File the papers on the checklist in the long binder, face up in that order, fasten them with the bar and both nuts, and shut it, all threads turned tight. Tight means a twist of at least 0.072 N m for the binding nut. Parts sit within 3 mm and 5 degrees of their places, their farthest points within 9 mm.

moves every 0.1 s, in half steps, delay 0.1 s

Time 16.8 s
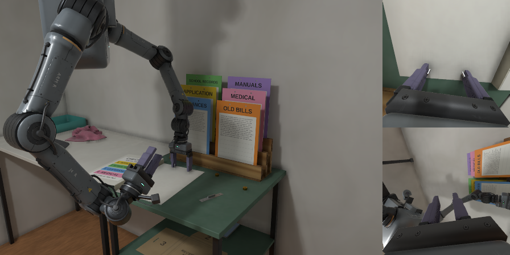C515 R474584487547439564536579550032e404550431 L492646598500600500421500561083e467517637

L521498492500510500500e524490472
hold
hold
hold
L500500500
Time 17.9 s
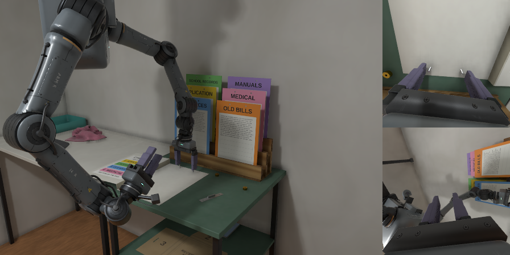C515 R474584487547439564536579550032e404550431 L496641596500600500425500566094e473510633

L511410456494470496500
L514408453494466496460
L517408453494464496460
L519408454494464496460
L524406459492464497500
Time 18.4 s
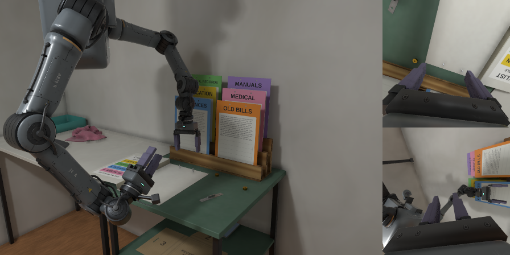C515 R474584487547439564536579550032e404550431 L499617585505600495410506542094e473498639

L528406461492462497460
L532406466493462499460
L535406467490460498470
L538406474490460498500
L541408479488460499500e504456498
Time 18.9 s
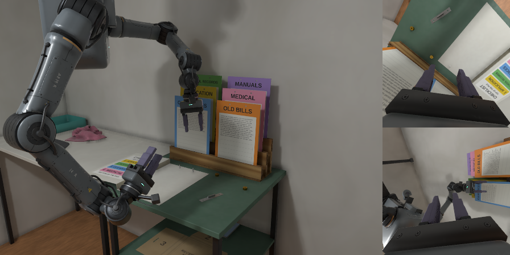C515 R474584487547439564536579550032e404550431 L507590574510599490401511506050e474487641

L549408482488458499500
L551410485488458499500
L555412493488460499500
L560412499487460500500
L563414504486460503500
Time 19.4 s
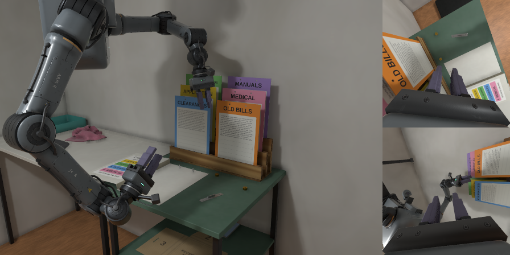C515 R474584487547439564536579550032e404550431 L520564570516597484407510466024e474476641

L564418508487460502500
L569420512487460500500
L572424518485462501500
L573434526486464503500
L576448535487466502500
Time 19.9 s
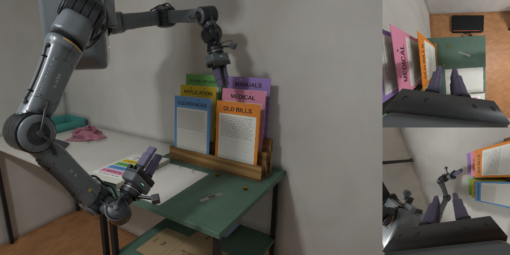C515 R474584487547439564536579550032e404550431 L539541572522595478427501432024e474468640

L574482552492476502500
L567518565496486500500
L557540568497494499500
L549548565
L537540551
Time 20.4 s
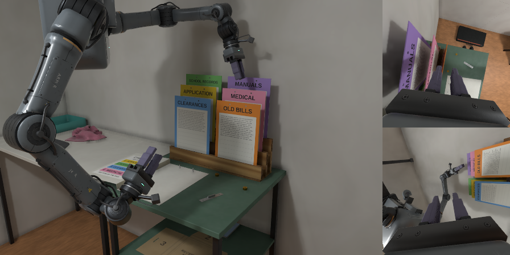C515 R474584487547439564536579550032e404550431 L558539587525594476441494419024e476469637

L524526535
L514514518
hold
hold
hold
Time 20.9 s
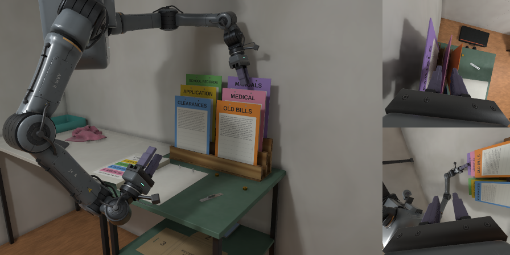C515 R474584487547439564536579550032e404550431 L564546595525594476441495419024e477472635

L497516499
L496534496
L496542496
L497536495502500499500
L499520498
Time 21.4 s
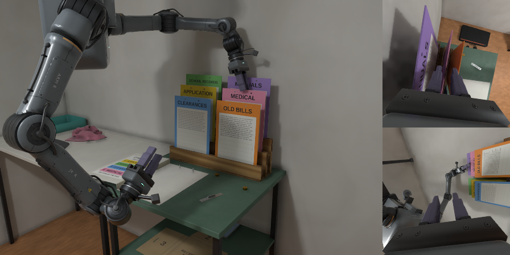C515 R474584487547439564536579550032e404550431 L564553595525594476441495419024e477475636

hold
hold
L500500500500500500476
hold
hold
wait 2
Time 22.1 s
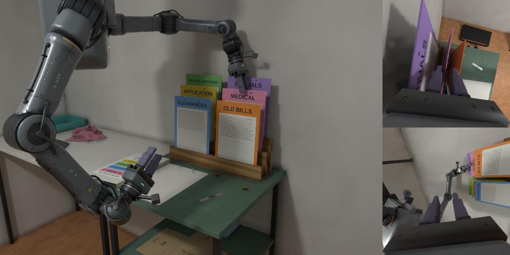C515 R474584487547439564536579550032e404550431 L563554595525594477441496419017e477477636

hold
hold
hold
R490504516 L500480500
R478506536 L499456498e496470504
R465510558 L497434499
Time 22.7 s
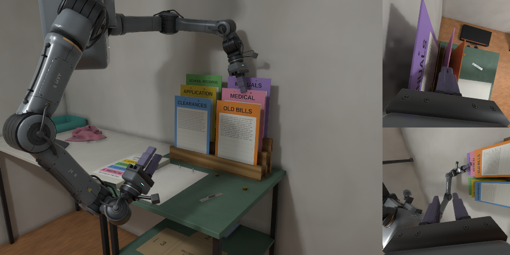C515 R474584488547439564536579550032e404551431 L563553594525594477441496419002e477476636

R456514572 L496420497502500499500
R452516578 L498414496
R455516574 L498414496502500499500
R463512559 L498408496
R475508539 L498404496e492436484
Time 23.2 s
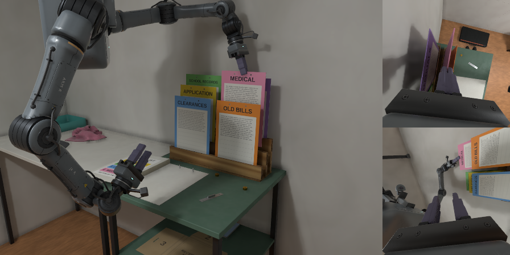C515 R462588507547439564536579550032e404554438 L563531594526594478441497419002e476464636

R489504519 L501400497501500497500e486422480
L499398498e483418475
R499500498 L498396496e483420466
L498396496502500499500e482424460
R500500500 L498396496e484434454
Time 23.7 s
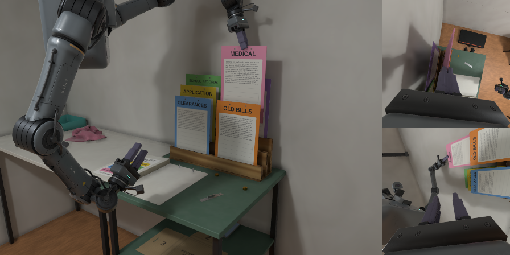C515 R459589512547439564536579550032e404555441 L562504593527594478441498419002e472443629

L498396496e483438448
L498398496e485444440
L494404492e485450443
L468444472495500503500e474464489
L439490450488500508500e462480540
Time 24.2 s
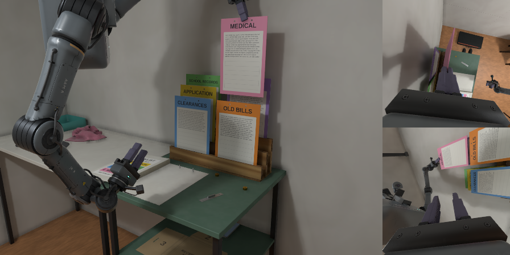C515 R459589512547439564536579550032e404555441 L561475591527594479441499419002e468427614

L424524442486500512500e463496568
L421540441482500514500e474516576
L422552452477500516500e482538583
L422564466474502520500
L428572478472502521500
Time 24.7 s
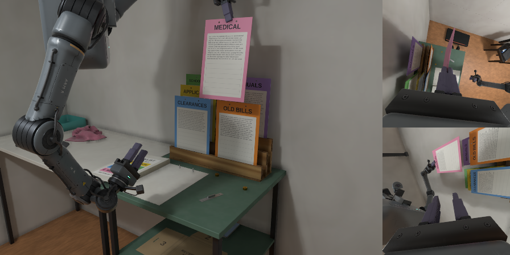C515 R459589512547439564536579550032e404555441 L541481577517592465443480420002e459428631

L434578489471500522500
L437582491471500522500
L439584490471500519500
L440584488473500518500
L440584488474500520500
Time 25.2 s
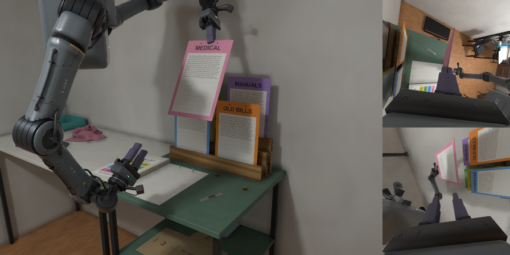C515 R459589512547439564536579550032e404555441 L523502573500581442449450430002e456449653

L444584486476500519500
L444584483477500516500
L446580482479500515500
L450574485480500514500
L461558489486502512500
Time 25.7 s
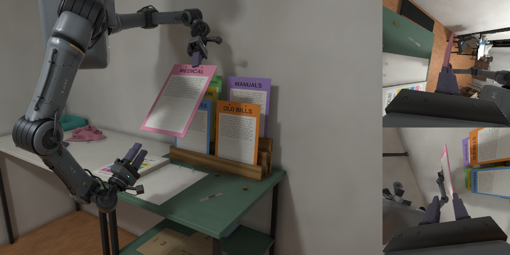C515 R458589512547439564536579550032e404555441 L507526569488565425459428444002e450471663

L473540491490502507500
L488518495495500503500
hold
L500500500499500503500
hold
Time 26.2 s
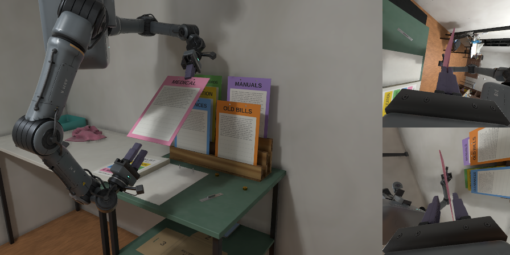C515 R458589512547439564536579550032e404555441 L501535567485558420463422450002e447478665

R501498502 L500500500498500501500
R508492512502500499500
R516486523 L500498500
R523478531501500497500
R523474533
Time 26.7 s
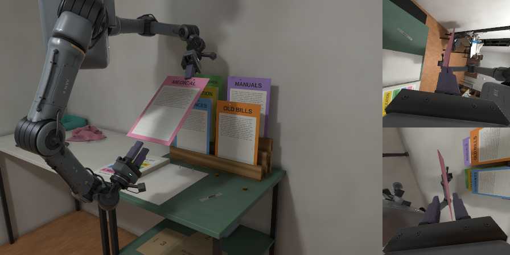C515 R460587515546438563536578550032e407556441 L501535567484558420464421450002e448478665

R521474528
R514478520
R508488512
hold
hold
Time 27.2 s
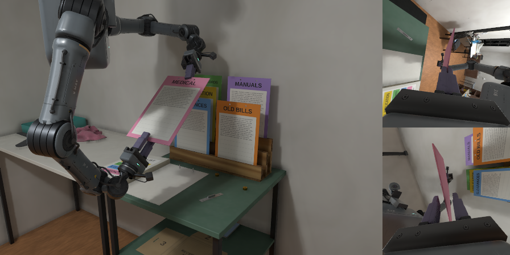C515 R465581521546438563537578550032e415556437 L501535566484558420464421450002e448478665

R500500500500500500468
R500500500
hold
hold
hold
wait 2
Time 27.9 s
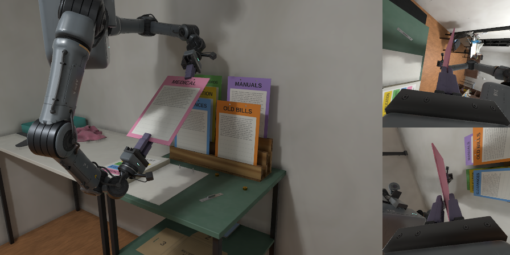C515 R465581521546438563537578550009e415556437 L501535566484558420464421450002e448478665

hold
hold
hold
L500500500500500500522
hold
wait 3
